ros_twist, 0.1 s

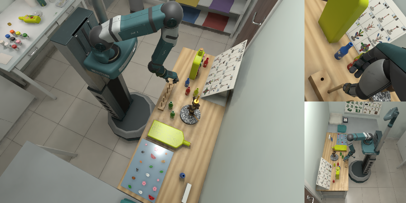R 374 163 142, 0 0 -100, 91 42 0, 24, tips 15 27 124, 21 66 126, 4 66 125. Base. Camera 550 -421 1163, -21 35 -91, 91 41 -6

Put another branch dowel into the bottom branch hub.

twist: {linear: {x: -0.018, y: -0.005, z: -0.010}, angular: {x: 0.01, y: -0.01, z: 0.05}}
gripper: {position: 0.025}
thumb: {thumb_x: 0.000, thumb_y: 0.000, thumb_z: 0.000}
index: {index_x: 0.000, index_y: 0.000, index_z: 0.000}
middle: {middle_x: 0.000, middle_y: 0.000, middle_z: 0.000}
cmd_vel: {linear: {x: 0.000, y: 0.000}, angular: {z: 0.00}}
